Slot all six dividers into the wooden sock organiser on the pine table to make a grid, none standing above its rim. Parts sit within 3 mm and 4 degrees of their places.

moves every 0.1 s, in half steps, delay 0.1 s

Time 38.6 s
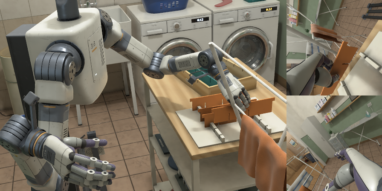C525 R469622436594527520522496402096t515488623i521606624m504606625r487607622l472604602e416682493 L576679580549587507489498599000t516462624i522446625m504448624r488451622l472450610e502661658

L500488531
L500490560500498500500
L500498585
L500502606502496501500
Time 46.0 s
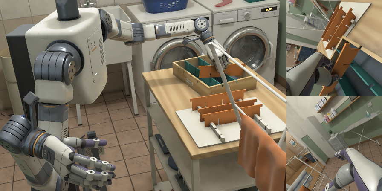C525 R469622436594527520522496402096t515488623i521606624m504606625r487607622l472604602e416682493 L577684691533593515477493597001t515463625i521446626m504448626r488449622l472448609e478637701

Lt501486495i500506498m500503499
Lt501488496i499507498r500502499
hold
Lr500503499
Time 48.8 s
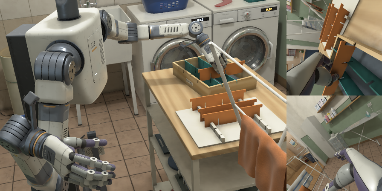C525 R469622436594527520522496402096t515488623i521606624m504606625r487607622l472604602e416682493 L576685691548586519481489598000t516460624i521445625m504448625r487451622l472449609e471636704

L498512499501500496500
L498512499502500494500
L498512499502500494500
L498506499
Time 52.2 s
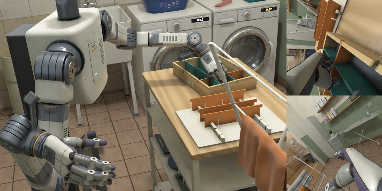C525 R469622436594527520522496402096t515488623i521606624m504606625r487607622l472604602e416682493 L576697691550584521480488597020t515469624i521432625m504437625r487437622l472435609e469642702

L500438500i500506500
L501436498
L500446485e498470514
L499464465e499478510
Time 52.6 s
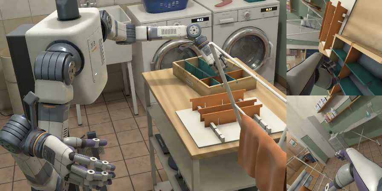C525 R469622436594527520522496402096t515488623i521606624m504606625r487607622l472604602e416682493 L575685691550584521480488597018t515469624i521436625m504437625r487437622l472434609e469636705

L496482439498502501500e501492502
L496494414496504501500e505506495
L496500400496504501500
L496502393496502501500
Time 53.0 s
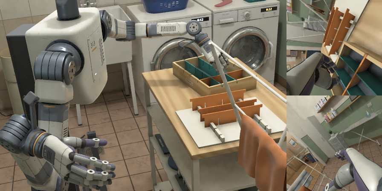C525 R469622436594527520522496402096t515488623i521606624m504606625r487607622l472604602e416682493 L575680679550584519481489598017t515469624i521437625m504437625r487437622l472434609e469634706

L493502395496502501500
L494504393496504501500
L494504393496504499500
L494502393496504501500
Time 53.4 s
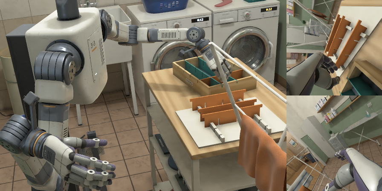C525 R469622436594527520522496402096t515488623i521606624m504606625r487607622l472604602e416682493 L574681660550585516483491598017t515469624i521437625m504437625r487437622l472434609e473639702

L494502393496504501500
L495504395496504501500
L494504391496504501500
L493502395496504501500
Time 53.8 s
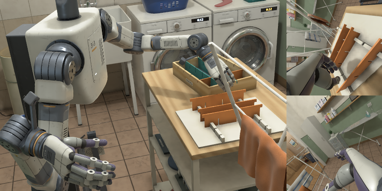C525 R469622436594527520522496402096t515488623i521606624m504606625r487607622l472604602e416682493 L572682634550586512486494599017t515469624i521437625m504437625r487437622l472434609e479647695

L493504395496504501500
L494506405
L495508418496502501500
L496512445
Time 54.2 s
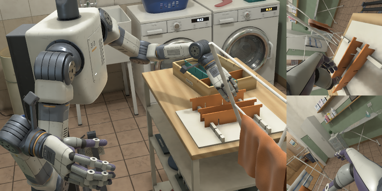C525 R469622436594527520522496402096t515488623i521606624m504606625r487607622l472604602e416682493 L571683612549586509488496599017t515469624i521437625m504437625r487437622l472434609e487655684

L498516468498502499500
L499512487
hold
L499504502
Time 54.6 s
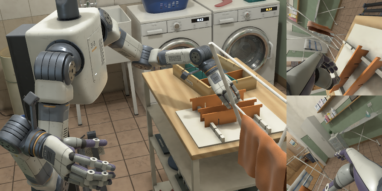C525 R469622436594527520522496402096t515488623i521606624m504606625r487607622l472604602e416682493 L571685604550586507489498599017t515469624i521437625m504437625r487437622l472434609e489658679

hold
hold
hold
L500506500
L500516500
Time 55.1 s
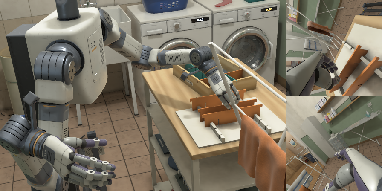C525 R469622436594527520522496402096t515488623i521606624m504606625r487607622l472604602e416682493 L571685604550586507489498599017t515469624i521437625m504437625r487437622l472434609e488658679

L498528499
L498536499
L501538498
L501538498t500495500i500504500m500505500r500505500l500505500
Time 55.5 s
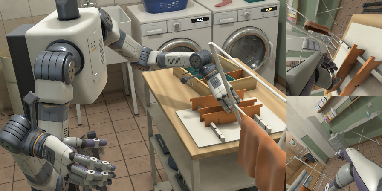C525 R469622436594527520522496402096t515488623i521606624m504606625r487607622l472604602e416682493 L570691604549587507489498599017t515469624i521437625m504437625r487437622l472434609e487659678

L501532498
L500522500t500495500i500505500m500505500r500505500l501505500
L500510500t500495500i500505500m500505500r500505500l501505500
Lt500495500i500505500m500505500r500505500l500505500
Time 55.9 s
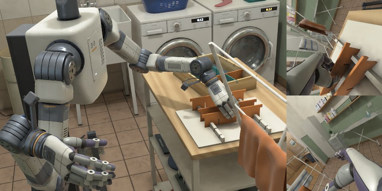C525 R469622436594527520522496402096t515488623i521606624m504606625r487607622l472604602e416682493 L571697604550587507489498599008t515465624i521441625m504442625r487441622l472439609e485661677

Lt500495500i500505500m500505500r500506500l500505500
Lt500498500i500503500m500502500r500506500l500505500
Lt500494498i500503499m500501499l500504500
Lt501489495i500504497m501502498
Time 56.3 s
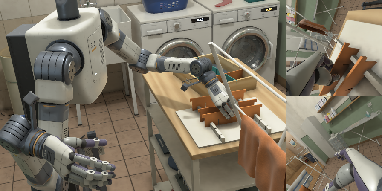C525 R469622436594527520522496402096t515488623i521606624m504606625r487607622l472604602e416682493 L571697604550587507489498599001t515462625i521445626m504447626r487448622l472446609e485661677

Lt501486494i500506497r500502499
Lt501487495
L500496500m500503499r501503498l500501500
L501492498
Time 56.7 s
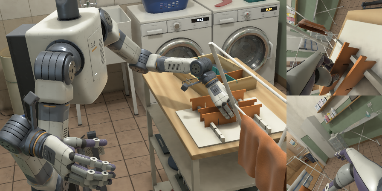C525 R469622436594527520522496402096t515488623i521606624m504606625r487607622l472604602e416682493 L571697604550587507489498599000t516460624i521445625m504447625r487449622l472448609e485661677

L501486498e501502496
L500478500r500502499
L500462500
L500444500
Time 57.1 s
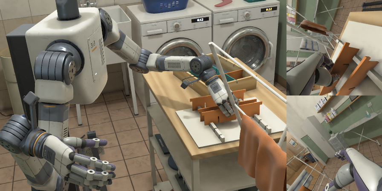C525 R469622436594527520522496402096t515488623i521606624m504606625r487607622l472604602e416682493 L571694604550587507489498599000t516461624i521445625m504447625r487449622l472449609e486661677

L500434500
L500438500
L500454500
L500468500
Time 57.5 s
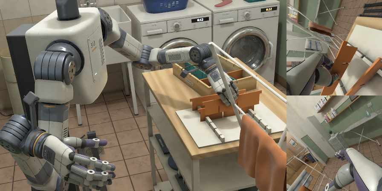C525 R469622436594527520522496402096t515488623i521606624m504606625r487607622l472604602e416682493 L571681604550586507489498599000t516460624i522445625m504447625r487450622l472449609e489658679

hold
hold
L500500500
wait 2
L501492513
L498488531
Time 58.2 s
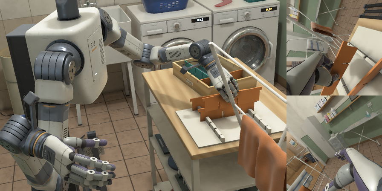C525 R469622436594527520522496402096t515488623i521606624m504606625r487607622l472604602e416682493 L570679604550587507489498599000t516460624i522445625m504447625r487450622l472449609e490656679

L495492559500498500500
L492498583
L494500600502498501500
L493500610502496501500e450462561
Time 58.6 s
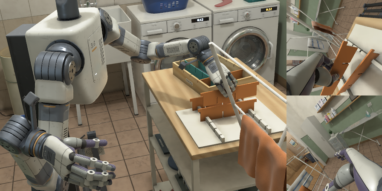C525 R469622436594527520522496402096t515488623i521606624m504606625r487607622l472604602e416682493 L570677615550587508488498599000t516460624i522445625m504447625r487450622l472449609e486652687

L492502614
L493502612500498500500
L492500614500498500500
L492502614502496501500t500488496i499507497r501502499
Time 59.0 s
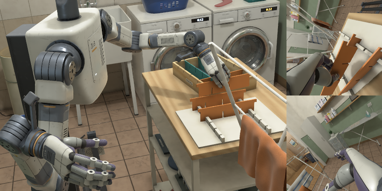C525 R469622436594527520522496402096t515488623i521606624m504606625r487607622l472604602e416682493 L568677635549587509487497599000t516460624i522445625m504447625r487450622l472449609e475643699

L493502610
L493502612502496501500
L493502612e461472521
L491502611
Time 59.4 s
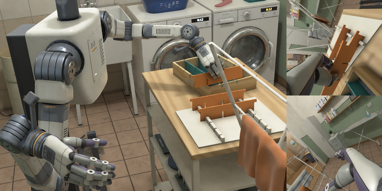C525 R469622436594527520522496402096t515488623i521606624m504606625r487607622l472604602e416682493 L567677662549586511484497599000t516460624i521445625m504447625r488450621l472449609e466632708

L491502611500498500500
L493502612502496501500
L493502612
L493500612502496501500
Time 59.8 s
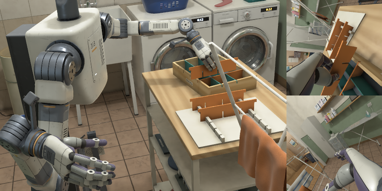C525 R469622436594527520522496402096t515488623i521606624m504606625r487607622l472604602e416682493 L565678685549586512483497598000t516460624i521445625m504447625r488450621l472449609e460631709

L493502610e504494501
L493502610501496502500e512488501
L493500604e518488501
L493502594502496501500e521490499
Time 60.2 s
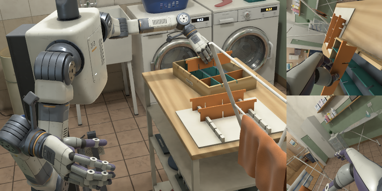C525 R469622436594527520522496402096t515488623i521606624m504606625r487607622l472604602e416682493 L563678709548587513480496598000t516460624i521445625m504447625r488450621l472449609e460630709

L495502571
L497500543
L499500518
hold
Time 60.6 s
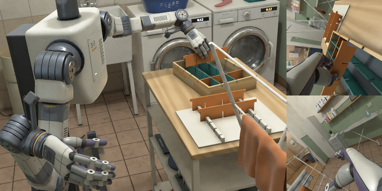C525 R469622436594527520522496402096t515488623i521606624m504606625r487607622l472604602e416682493 L562678724548587514479496598000t516460624i521445625m504447625r488450621l472449609e464629709

L500500500
hold
hold
L500506500501502504500
L502514501500502506500
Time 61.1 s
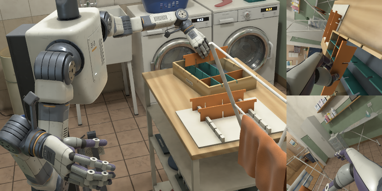C525 R469622436594527520522496402096t515488623i521606624m504606625r487607622l472604602e416682493 L562678725548587515479495598000t516460624i521445625m504447625r488450621l472449609e464629709

L504516501500502506500
L502516499
L500516500
L498518499
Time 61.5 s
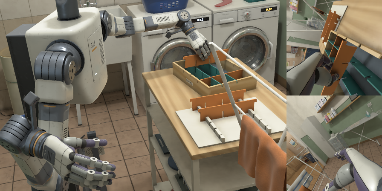C525 R469622436594527520522496402096t515488623i521606624m504606625r487607622l472604602e416682493 L562681725545588514480494598000t516460624i521445625m504447625r488450621l472449609e467630708

L498516499
L500516500
L502512501
L502510501
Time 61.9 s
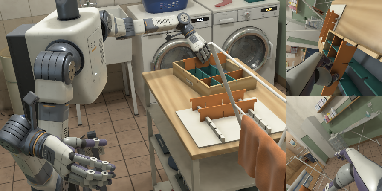C525 R469622436594527520522496402096t515488623i521606624m504606625r487607622l472604602e416682493 L562684725545588514480494598000t516460624i521445625m504447625r488450621l472449609e468631707

L500510500501500498500
L498512499501500496500
L498512499502500494500
L496510499502500494500
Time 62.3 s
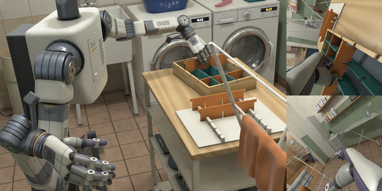C525 R469622436594527520522496402096t515488623i521606624m504606625r487607622l472604602e416682493 L562687725546588514480494598000t516460624i521445625m504447625r488450621l472449609e468633707

L498506499
hold
hold
L498506499501500498500
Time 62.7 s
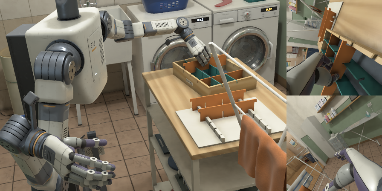C525 R469622436594527520522496402096t515488623i521606624m504606625r487607622l472604602e416682493 L562689725548586515480494598000t516460624i521445625m504447625r488450621l472449609e466634707

L498510499
L499510498
L500508500
L500508500
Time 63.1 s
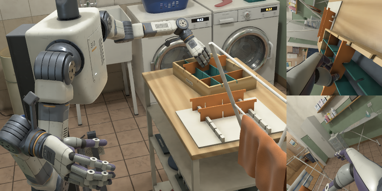C525 R469622436594527520522496402096t515488623i521606624m504606625r487607622l472604602e416682493 L562690725549586515480494598000t516460624i521445625m504447625r488450621l472449609e466635706

L500510500
L500512500
L500516500t499489496r500501500
L500518500
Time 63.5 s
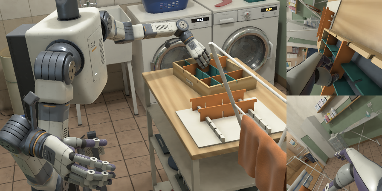C525 R469622436594527520522496402096t515488623i521606624m504606625r487607622l472604602e416682493 L562692725549586515480494598000t516460624i521445625m504447625r488450621l472449609e466636706

L500520500
L500518500
L500516500
L500512500
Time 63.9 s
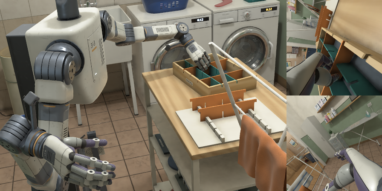C525 R469622436594527520522496402096t515488623i521606624m504606625r487607622l472604602e416682493 L562696725549586515480494598000t516460624i521445625m504447625r488450622l472449609e467638705

L500510500
hold
hold
hold
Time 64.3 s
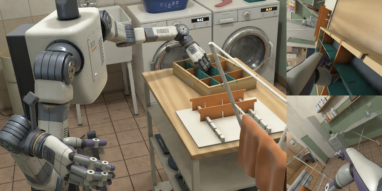C525 R469622436594527520522496402096t515488623i521606624m504606625r487607622l472604602e416682493 L562698725549586515480494598000t516460624i521445625m504447625r488450622l472449609e468639704

L500502500t500491497i500506498m500502499
Lt500497499i500502499m500501499r500501500
Lt500501500i500499500m500499500r500499500l500499500
Lt500503500i500497500m500497500r500496500l500496500
Lt500505500i500495500m500495500r500497499l500495500
L500500500t500508500i500492500m500491500r500487500l500487500
Lt500506500i500494500r500489500l500490500
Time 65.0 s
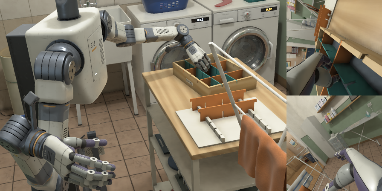C525 R469622436594527520522496402096t515488623i521606624m504606625r487607622l472604602e416682493 L562698725549586515480494598008t516465624i521441625m504443625r488447621l472445609e468639704

Ll500493500
L500494500r500498500l500497500
L500484500e494486509
L500468500
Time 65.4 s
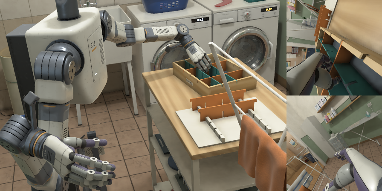C525 R469622436594527520522496402096t515488623i521606624m504606625r487607622l472604602e416682493 L562697725549586515480494598018t516469624i521436625m504437625r488436622l472435609e468639704

L500446500i500501500
L499436498
L500434494
L500450477
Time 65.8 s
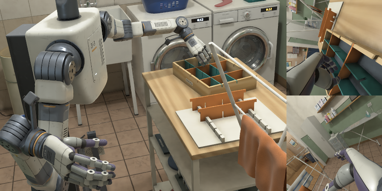C525 R469622436594527520522496402096t515488623i521606624m504606625r487607622l472604602e416682493 L562686724549586515480494598018t516470624i521437625m504437625r488436622l472434609e465633707

L502468453500502500500
L501488426e473494507
L501498403498504499500e474498505
L499502390
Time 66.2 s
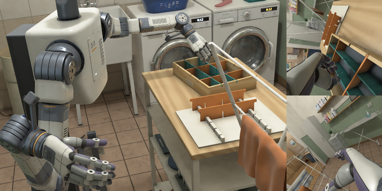C525 R469622436594527520522496402096t515488623i521606624m504606625r487607622l472604602e416682493 L562680716549586515481494598018t516470624i521437625m504437625r488436622l472434609e460630709

L499502388498504499500
L500504384498504501500
L502504385496504501500
L502502385496504499500e510496501
